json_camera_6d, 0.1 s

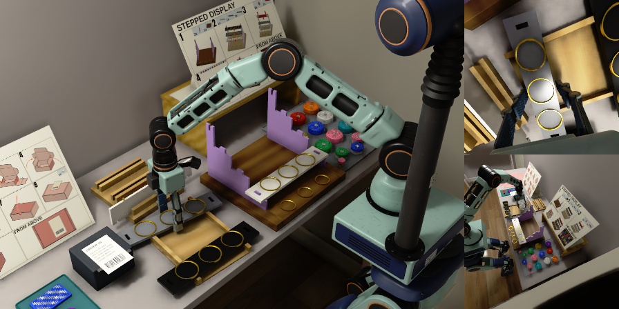R -170 170 1709, 1 80 60, 56 50 -66, 70. Base. Camera 1206, -1 -79 -61
{"arm": {"position": [-0.170, 0.170, 1.709], "rotation": [0.829, -0.345, 0.441, 0.560, 0.496, -0.663], "gripper": 0.070}, "base": [0.000, 0.000, 0.000]}

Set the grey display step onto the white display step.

{"arm": {"position": [-0.170, 0.171, 1.709], "rotation": [0.829, -0.345, 0.441, 0.560, 0.496, -0.664], "gripper": 0.050}, "base": [0.000, 0.000, 0.000]}
